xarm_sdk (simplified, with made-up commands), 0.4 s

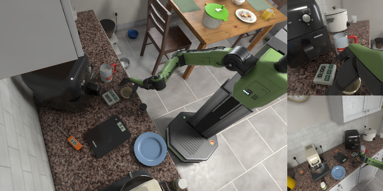R 501 -514 101, 69 -14 -71, -20 -98 0, 96, tips 15 -12 123, 21 101 126, 4 106 125, -12 107 122. Camera 870 -135 1004, -42 -27 -87, -71 70 12
arm.set_servo_cartesian([501.4, -514.4, 101.0, 179.7, -45.0, -11.4])
arm.set_gripper_position(850)
arm.move_thumb(15.4, -12.2, 123.0)
arm.move_index(21.0, 101.0, 125.7)
arm.move_middle(4.0, 106.3, 125.4)
arm.move_ring(-12.2, 106.6, 121.8)

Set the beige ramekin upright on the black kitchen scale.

arm.set_servo_cartesian([458.8, -528.7, 89.3, 179.8, -45.2, -19.7])
arm.move_thumb(15.5, -12.3, 123.1)
arm.move_index(21.2, 105.4, 123.8)
arm.move_middle(4.1, 106.5, 125.3)
arm.move_ring(-12.2, 106.8, 121.7)
